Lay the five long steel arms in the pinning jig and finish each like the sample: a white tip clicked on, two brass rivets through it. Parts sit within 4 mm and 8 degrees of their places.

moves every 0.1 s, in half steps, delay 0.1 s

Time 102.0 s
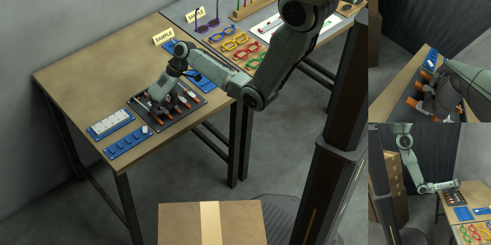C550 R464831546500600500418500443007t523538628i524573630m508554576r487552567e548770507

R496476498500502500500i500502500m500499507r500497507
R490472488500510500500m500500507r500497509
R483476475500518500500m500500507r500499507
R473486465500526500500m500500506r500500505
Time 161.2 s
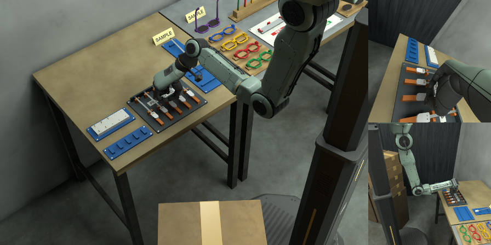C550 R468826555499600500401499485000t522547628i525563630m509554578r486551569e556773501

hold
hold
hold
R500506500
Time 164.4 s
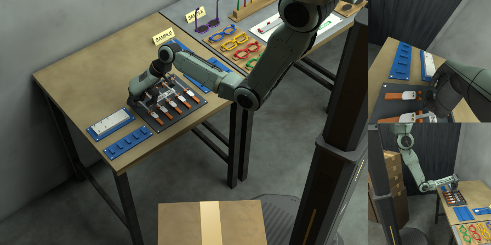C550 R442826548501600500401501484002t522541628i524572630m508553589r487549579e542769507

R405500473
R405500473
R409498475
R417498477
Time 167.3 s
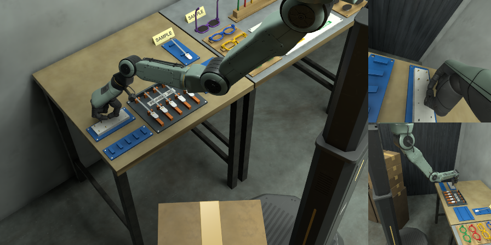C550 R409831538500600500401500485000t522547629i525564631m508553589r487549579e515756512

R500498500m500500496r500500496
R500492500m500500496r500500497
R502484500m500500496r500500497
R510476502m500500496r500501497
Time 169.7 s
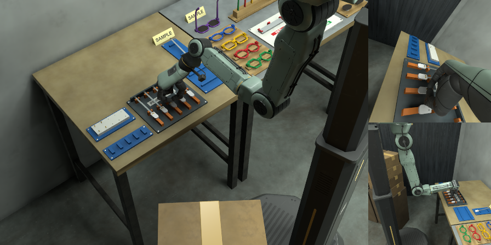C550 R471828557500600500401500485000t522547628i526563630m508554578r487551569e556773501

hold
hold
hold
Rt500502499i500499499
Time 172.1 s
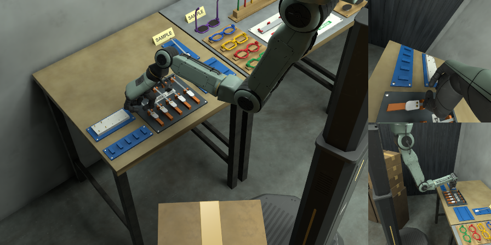C550 R439826542501600500401501485002t522541629i524572631m508552589r487548579e542769505

R403498457
R403498457
R409500459
R425500465
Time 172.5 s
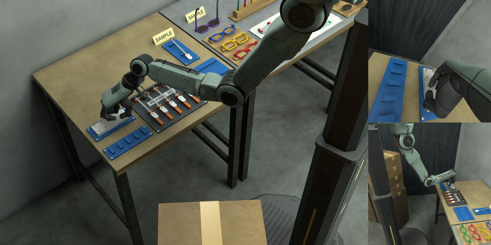C550 R418826532501600500401501484002t522541629i524572631m508552589r487548579e527764506

R449498476
R472498487
R490498496
hold
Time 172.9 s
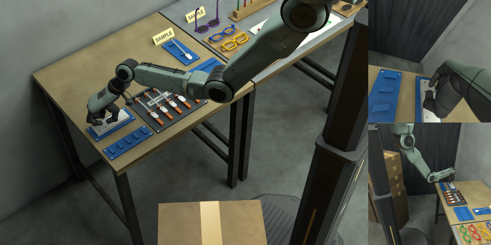C550 R408826528501600500401501485002t522541629i524572631m508552589r487548579e517759507

hold
hold
R500512500
R500522500
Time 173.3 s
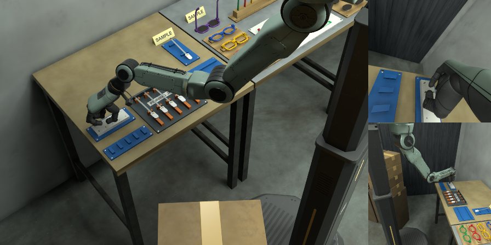C550 R408826528500600500401500485002t522541629i524572631m508552589r487548579e517759506

R500524500
R500518500
R500510500
hold
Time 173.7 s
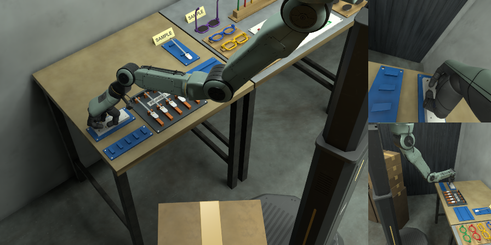C550 R408831528500600500401500485002t522541629i524572631m508552589r487548579e516758507

hold
Rt500501500i500498500
Rt500505500i500495500
Ri500495500
Rt500504500i500495500
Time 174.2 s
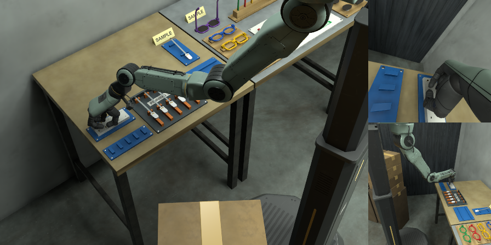C550 R408831528500600500401500485000t522544629i524569631m508552589r487548579e516758507

Rt500503500i500495500
Rt500503500
Rt500504500i500497500
Rt500500499i500498499
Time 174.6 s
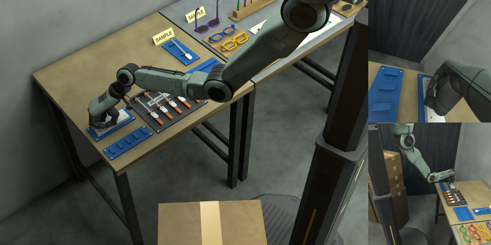C550 R408831528500600500401500485000t522547629i525564631m508552589r487548579e516758507

Rt501502498i501496498m500500498r500501498
Ri501496497m500500496r500500496
Rt501503498
R502498500i500497499m500500496r500500497
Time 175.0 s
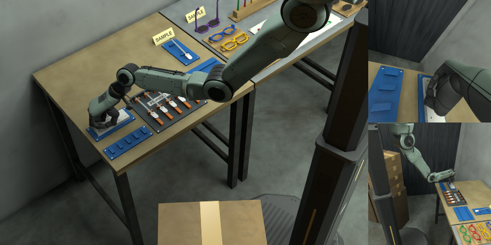C550 R408831527500600500401500485000t522547628i525563630m508552586r487548577e516758507

R502492500m500500496r500500497
R502486502m500500496r500500497
R506478504m500500496r500500497
R516474509
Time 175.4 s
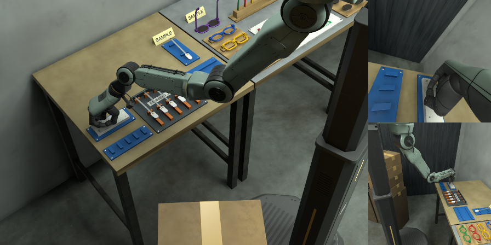C550 R409829528500600500401500485000t522547628i525562631m508552582r487548573e517759507

R539480519m500501497r500501498
R561492532
R579500541
R587500543r500502498
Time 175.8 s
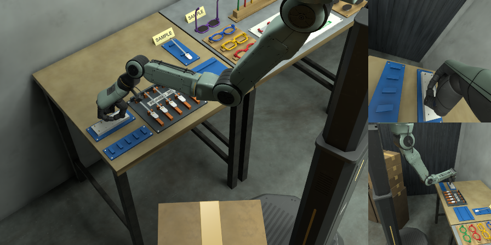C550 R419826533500600501401500485000t522547628i525562631m508553578r487549571e524763506

R591502543
R589502545
R589500545
R589500545
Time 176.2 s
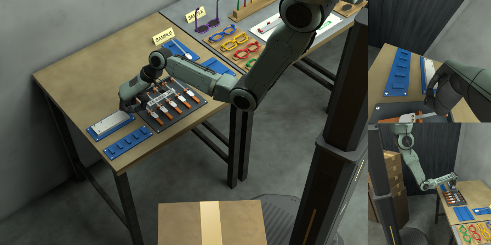C550 R438825543499600501401499485000t522547628i525562631m508553578r487551569e538768505

R589502545
R591502545
R591502545
R589502545
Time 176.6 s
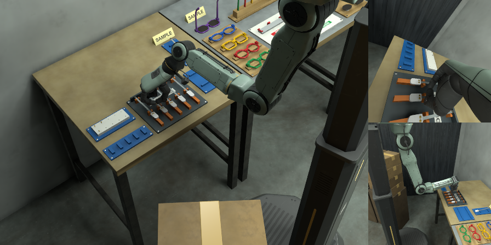C550 R458826552499600500401499485000t522547628i525562631m508553578r487551569e549771504

R585500543
R575502539
R555504530
R533506517
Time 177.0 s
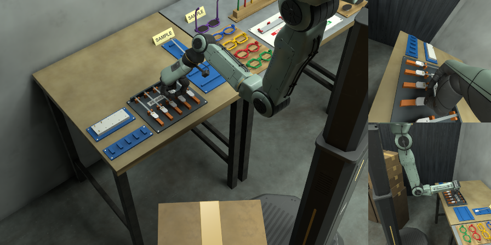C550 R475826561499600500401499485000t522547628i525562631m508553578r487551569e556773502

R514504508
hold
hold
R500500500
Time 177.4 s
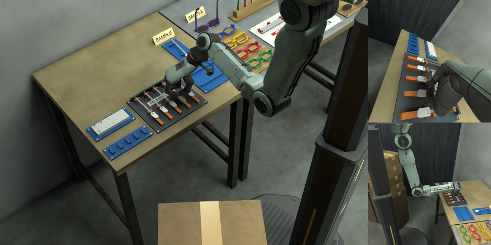C550 R478826563500600500401500485000t522547628i525562631m508553578r487551569e557773502

hold
R500506500
R500512500
R500514500
R500512500
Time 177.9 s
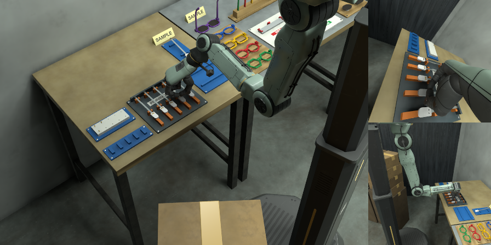C550 R478828563500600500401500485000t522547628i525562631m508553578r487551569e557773502

R500508500
hold
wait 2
Rt500502499i500499499
Rt501500500i500499500
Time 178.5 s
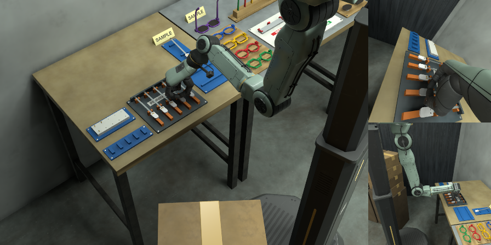C550 R478829563500600500401500485000t522547628i525562631m508553578r487551569e557773502

Rt500499500i500501500
hold
Rt500498500i500502500m500500501r500500501
Rt500495500i499507500m500501504r500498505
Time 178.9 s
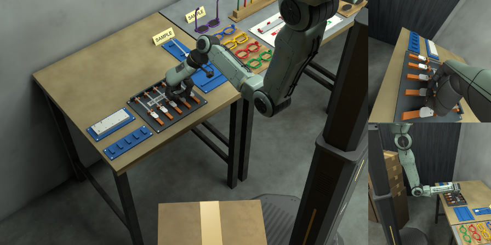C550 R478829563500600500401500485000t522546629i525563631m508553578r487551569e557773502

Rt500493500i499508500m500500507r500498507
Rt500496500m500499508r500498508
Rm500498505
Ri500501500m499499504r500500503
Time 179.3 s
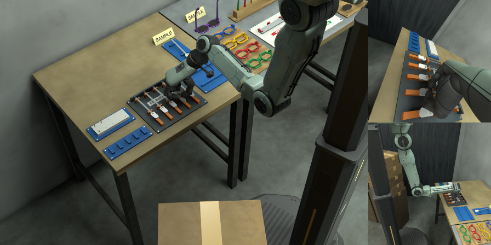C550 R478829563500600500401500485003t522540629i524571631m508553585r487549576e557773502

R500494498m499500503r500500502
R498484498
R484482493m500501501
R460488487
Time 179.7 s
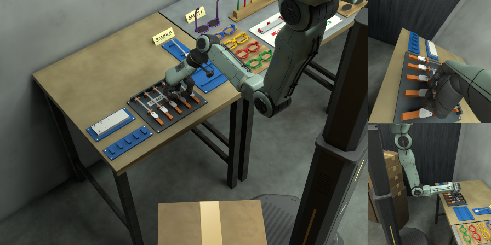C550 R478828562500600501401500485003t522540629i524572631m508552589r487549579e557773502

R435496476
R415500467
R403500465
R401498463
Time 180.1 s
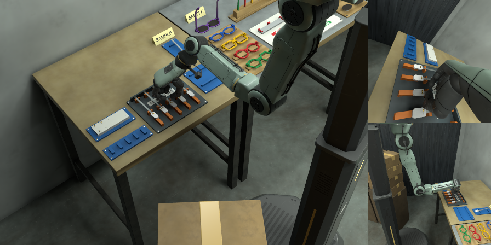C550 R468826559501600500401501485003t522540629i524572631m508553589r487549580e552772504

R401498461
R401500461
R401500463
R399498463
